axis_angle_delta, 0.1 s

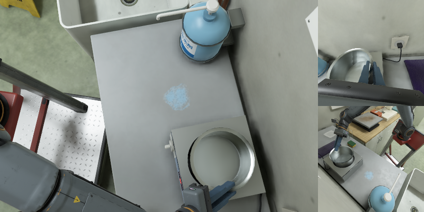R 821 -108 1001, 64 46 -62, 32 -89 -33, 12. Camera 614 -88 1849, -3 21 -98, 99 15 0

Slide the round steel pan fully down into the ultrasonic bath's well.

position: 0.0 0.0 -2.2; rotation: 0.94 0.34 -0.04 0.3; gripper: 0.0
